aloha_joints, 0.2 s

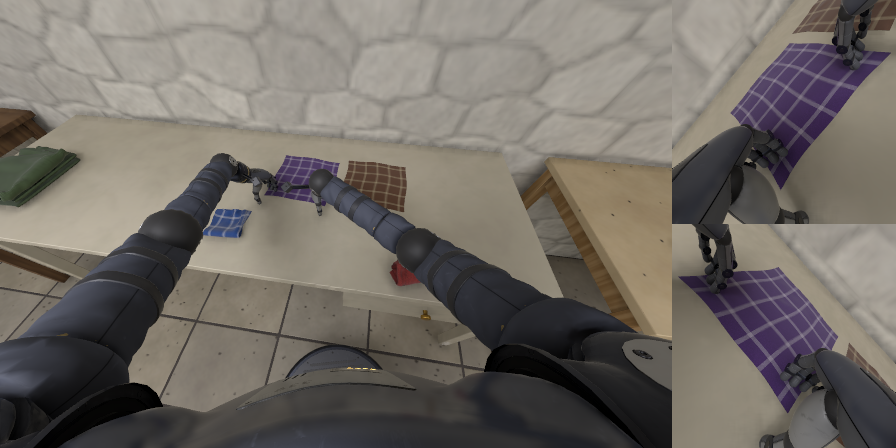R joints 49 -2 -52 52 12 -63 46, 663 8 817, -6 0 -100, 100 0 -6, 67, tips 15 6 125, 21 88 126, 4 88 125, -13 89 121, -27 87 110. L joints 61 10 -38 19 64 -49 -46, 728 206 817, -4 3 -100, -81 59 5, 68, tips 15 -5 124, 21 -88 126, 4 -88 125, -13 -89 122, -27 -87 110. Torso joints 754. Base. Head -5 55. Camera 122 -7 1454, 57 -5 -82, -9 -100 0
[1.065, 0.176, -0.672, 0.328, 1.110, -0.859, -0.800, 0.70, 0.015, -0.005, 0.124, 0.021, -0.088, 0.126, 0.004, -0.088, 0.125, -0.013, -0.089, 0.122, -0.027, -0.087, 0.110, 0.847, -0.036, -0.914, 0.901, 0.205, -1.095, 0.806, 0.70, 0.015, 0.006, 0.125, 0.021, 0.088, 0.126, 0.004, 0.088, 0.125, -0.013, 0.089, 0.121, -0.027, 0.087, 0.110, 0.754, 0.000, 0.000, 0.000, -0.087, 0.959]

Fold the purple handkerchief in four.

[0.977, 0.255, -0.697, 0.546, 1.068, -0.898, -0.668, 0.71, 0.015, -0.006, 0.124, 0.021, -0.088, 0.126, 0.004, -0.088, 0.125, -0.013, -0.088, 0.122, -0.027, -0.090, 0.109, 0.820, -0.018, -0.924, 0.965, 0.194, -1.127, 0.826, 0.69, 0.015, 0.006, 0.125, 0.021, 0.088, 0.126, 0.004, 0.088, 0.125, -0.013, 0.087, 0.121, -0.028, 0.090, 0.109, 0.753, 0.000, 0.000, 0.000, -0.087, 0.959]
